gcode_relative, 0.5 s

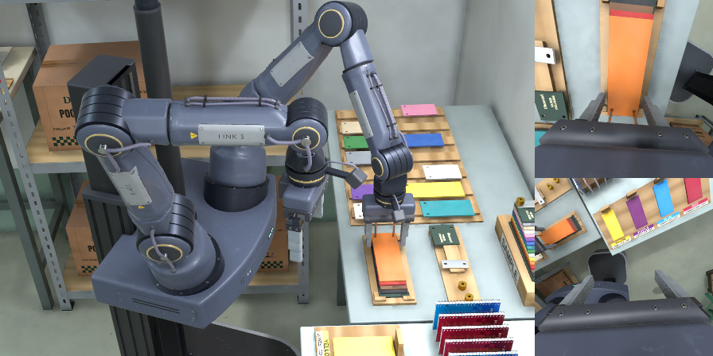R 358 -227 313, 0 0 -100, 0 -100 0, 110. L 439 113 23, 0 0 -100, -94 -34 0, 67. Base. Camera 651 -1148 1170, -29 74 -61, 94 34 -4

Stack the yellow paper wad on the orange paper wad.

T2 G91 G1 X-0.4 Y0.2 Z12.3 A0.0 B0.0 C0.0 S63.7
